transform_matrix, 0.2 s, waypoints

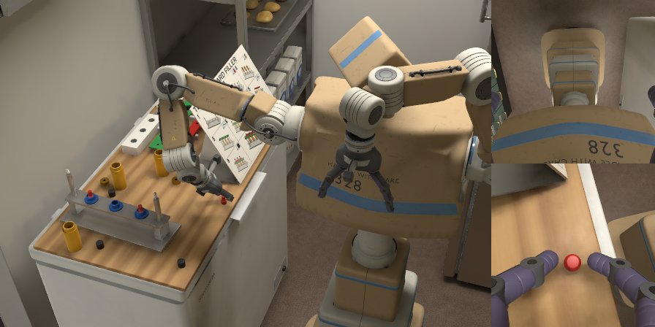R -31 -482 51, -53 15 -84, 27 96 0, 25, tips 0 -21 146, 0 20 146. L 284 -10 434, 0 0 -100, 0 -100 0, 126, tips 0 75 146, 0 -74 147. Base. Camera 1335 195 1390, -72 -31 -63, -36 93 -5
right matrix: -0.805 0.272 -0.527 -0.031 0.226 0.962 0.152 -0.482 0.549 0.003 -0.836 0.051; gripper: 0.025; thumb: 0.000 -0.021 0.146; index: 0.000 0.020 0.146
left matrix: 1.000 0.000 -0.003 0.284 0.000 -1.000 0.003 -0.010 -0.003 -0.003 -1.000 0.434; gripper: 0.126; thumb: 0.000 0.075 0.146; index: 0.000 -0.074 0.147
base: 0.000 0.000 0.000

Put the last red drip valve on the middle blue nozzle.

right matrix: -0.806 0.271 -0.525 -0.031 0.227 0.962 0.149 -0.482 0.546 0.001 -0.838 0.046; gripper: 0.024
left matrix: 1.000 0.000 -0.003 0.284 0.000 -1.000 0.002 -0.009 -0.003 -0.002 -1.000 0.434
